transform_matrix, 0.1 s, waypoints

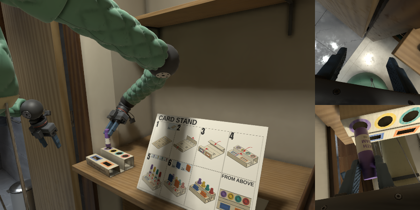R 637 191 137, -73 2 -68, -4 -100 1, 26. L 424 361 108, 35 14 -93, 38 -92 0, 71. Base. Camera -34 -711 464, 75 63 -18, 63 -77 -6
right matrix: 0.680 -0.038 -0.733 0.637 -0.036 -0.999 0.019 0.191 -0.733 0.014 -0.680 0.137; gripper: 0.026
left matrix: 0.854 0.385 0.350 0.424 0.357 -0.923 0.143 0.361 0.378 0.003 -0.926 0.108; gripper: 0.071
base: 0.000 0.000 0.000

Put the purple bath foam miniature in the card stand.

right matrix: 0.672 -0.041 -0.739 0.635 -0.059 -0.998 0.002 0.193 -0.738 0.042 -0.674 0.136; gripper: 0.022
left matrix: 0.859 0.373 0.351 0.425 0.345 -0.928 0.142 0.360 0.379 -0.001 -0.926 0.109
base: 0.000 0.000 -0.001
